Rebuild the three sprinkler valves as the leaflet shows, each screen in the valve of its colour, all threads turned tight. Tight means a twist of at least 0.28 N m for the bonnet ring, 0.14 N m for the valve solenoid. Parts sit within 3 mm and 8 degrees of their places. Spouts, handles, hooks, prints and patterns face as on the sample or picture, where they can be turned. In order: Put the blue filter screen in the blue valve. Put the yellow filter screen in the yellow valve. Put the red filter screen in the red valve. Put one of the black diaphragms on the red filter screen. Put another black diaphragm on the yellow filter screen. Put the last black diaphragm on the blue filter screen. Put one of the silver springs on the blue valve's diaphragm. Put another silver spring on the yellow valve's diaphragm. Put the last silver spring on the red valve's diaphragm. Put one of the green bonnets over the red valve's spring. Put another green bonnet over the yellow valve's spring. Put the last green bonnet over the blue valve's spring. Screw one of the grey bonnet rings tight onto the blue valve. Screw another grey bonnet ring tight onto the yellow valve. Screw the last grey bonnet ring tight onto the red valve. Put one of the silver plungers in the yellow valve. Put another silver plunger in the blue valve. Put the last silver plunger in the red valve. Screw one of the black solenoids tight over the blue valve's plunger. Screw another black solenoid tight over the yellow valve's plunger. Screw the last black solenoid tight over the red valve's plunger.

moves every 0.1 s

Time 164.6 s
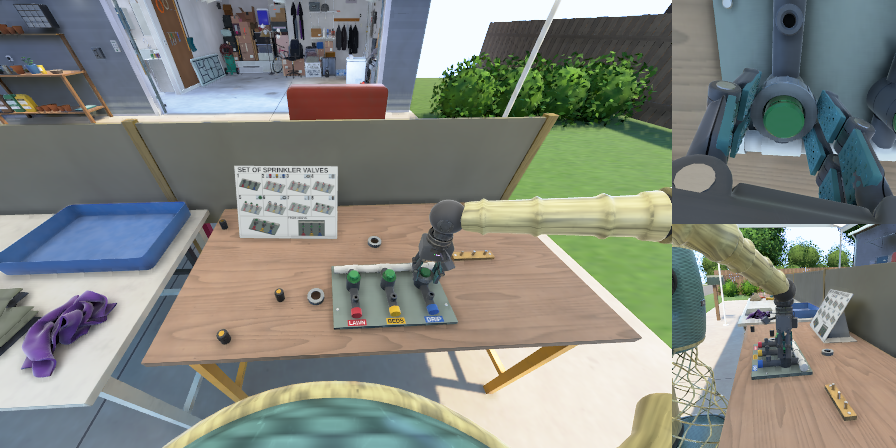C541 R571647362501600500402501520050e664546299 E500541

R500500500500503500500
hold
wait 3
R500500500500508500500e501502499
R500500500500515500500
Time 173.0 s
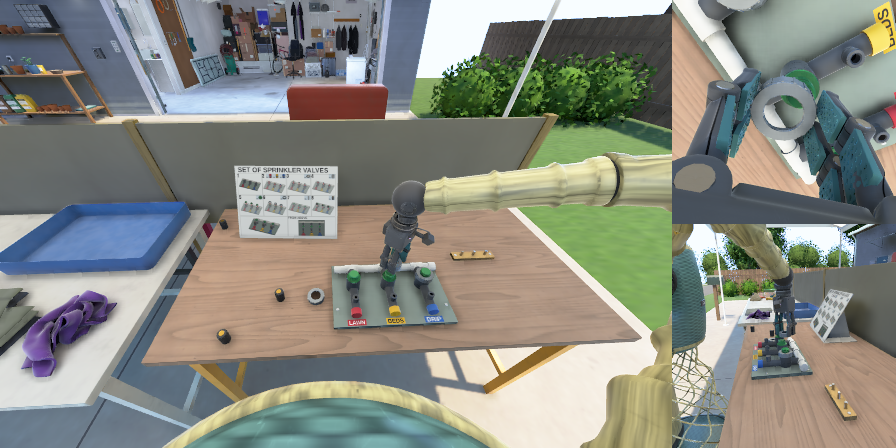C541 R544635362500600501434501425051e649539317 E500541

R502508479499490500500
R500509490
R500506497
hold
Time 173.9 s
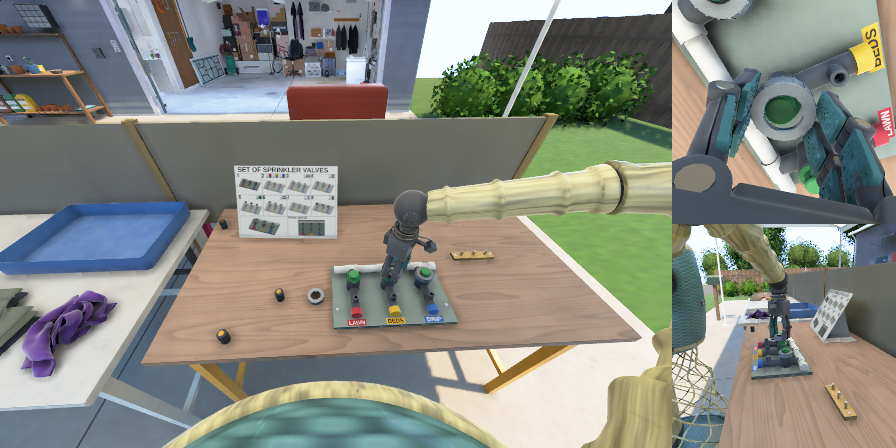C541 R544638358500600500439500421051e650541316 E500541

R496503503
R497503503
R497504503
R497505502
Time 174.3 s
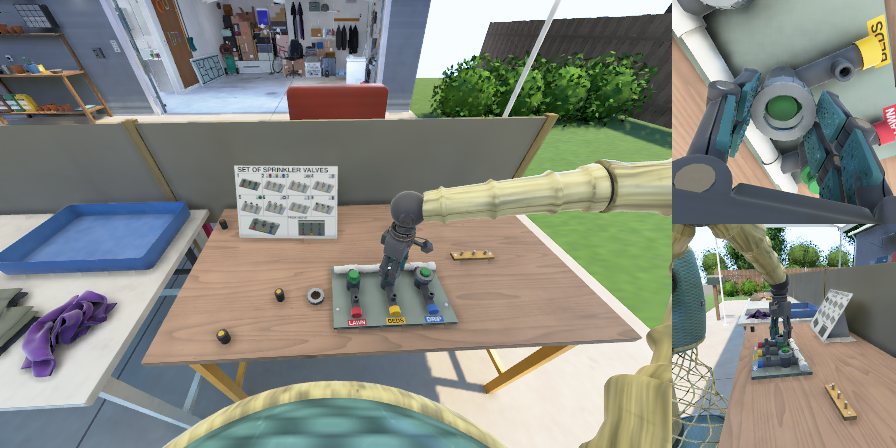C541 R543639359500600500439500421051e648541318 E500541

R499505501
R500505500
R500506499
R499506500
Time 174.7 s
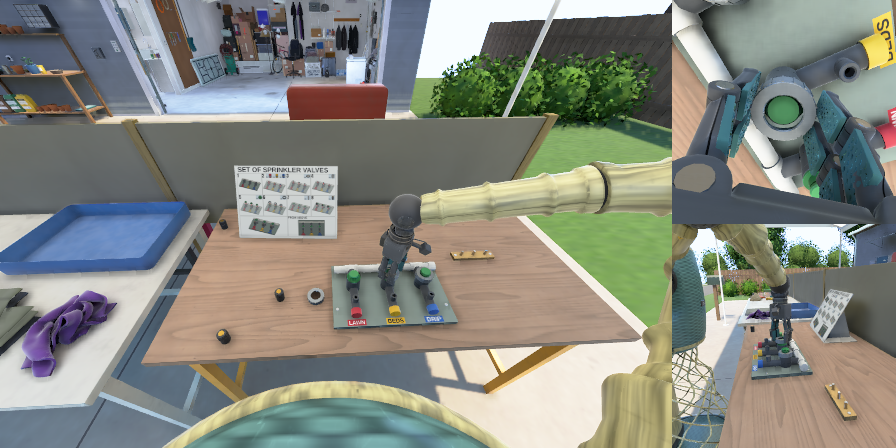C541 R543642360500600500439500421051e648542319 E500541

R499505500
R500505500
R500505500
R500505499
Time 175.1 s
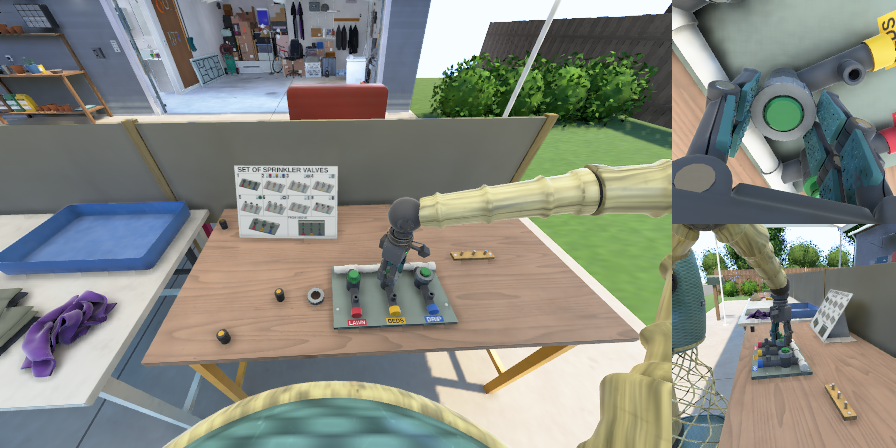C541 R542644360500600500439500421051e647542320 E500541

R500500500
hold
hold
hold
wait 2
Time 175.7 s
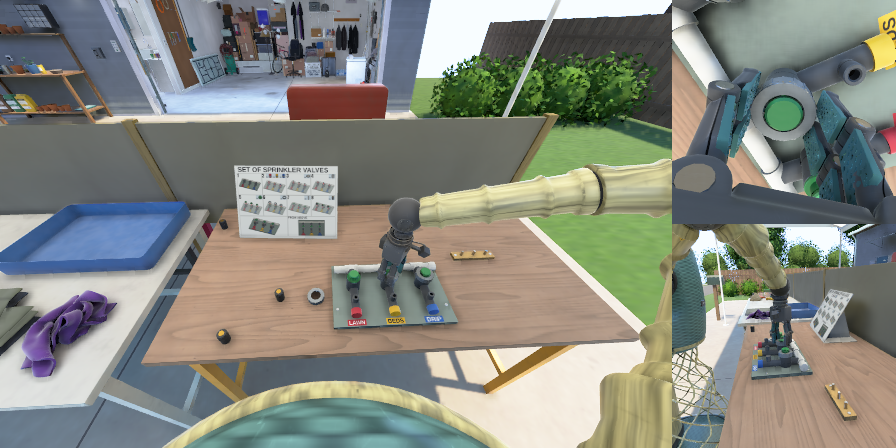C541 R543644360500600500439500421051e647542320 E500541

R500500499500521500500
R500501499500543500500e497497501
R500501499500551500500
R500501499500552500500e498498501
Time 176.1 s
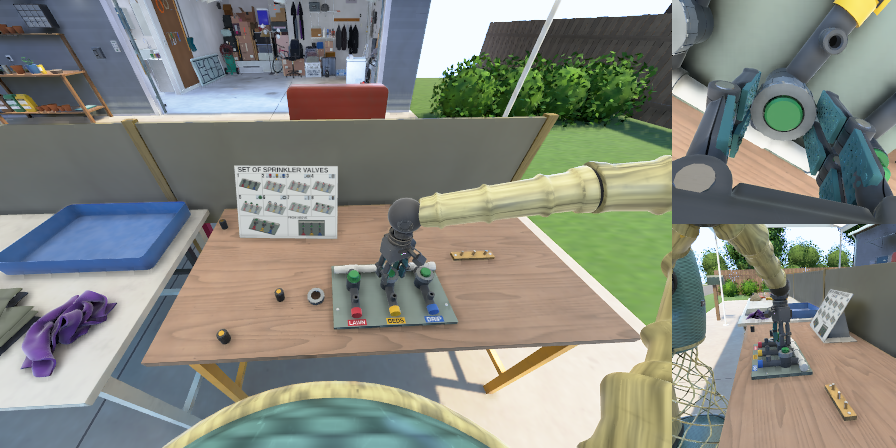C541 R542644360500600501408500460051e647541320 E500541

R500501500499552500500
R500501500500552500500e499498501
R500501500500552500500
R501501499500552500500e499498500
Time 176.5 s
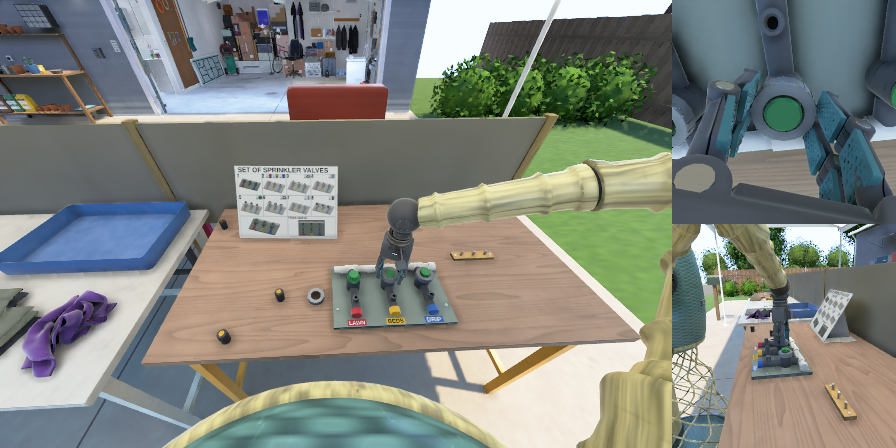C541 R542645360501600501411500546051e646539320 E500541

R501501499500552500500
R501501499500551501500e499497499
R501501499500551501500e499498499
R501501499500552500500e500498499
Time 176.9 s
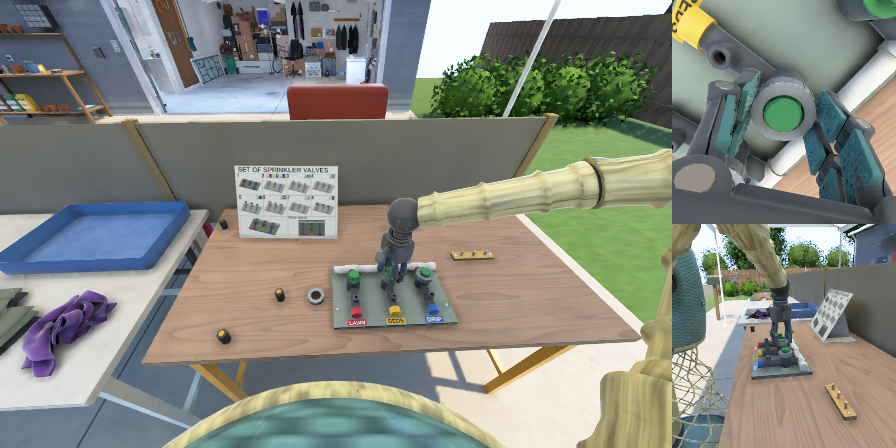C541 R542645360500600500460500591051e645538320 E500541

R501501499500552500500
R501501499500551500500e499497500
R501501499500551500500
R501501498500552500500e500496499
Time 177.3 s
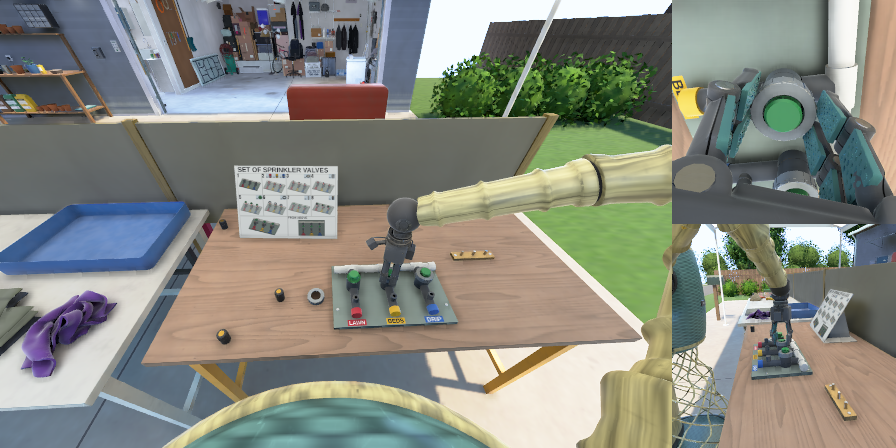C541 R542645360500600500545500589051e644536321 E500541

R501501498500552500500
R501501498500551500500e499495499
R501501498500551500500
R501501498500552500500e498496500
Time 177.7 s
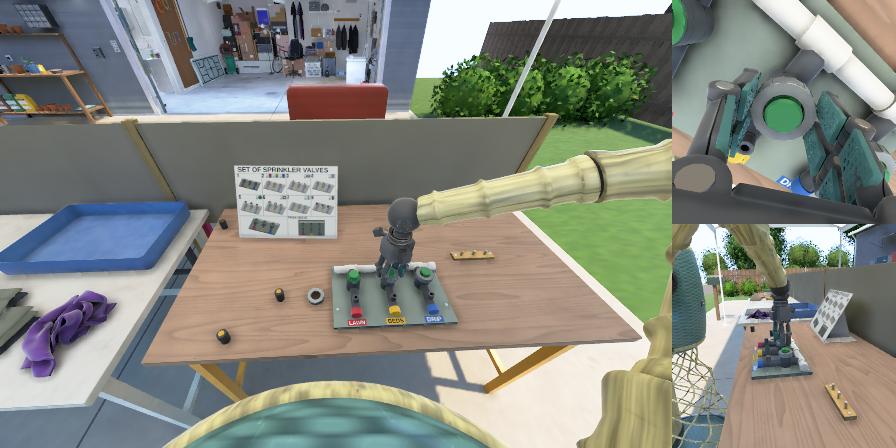C541 R542645360500600500591500541051e643533320 E500541

R501501498500549500500
R501501498500537500500e500497499
R501501498500524500500
R501501498500518500500
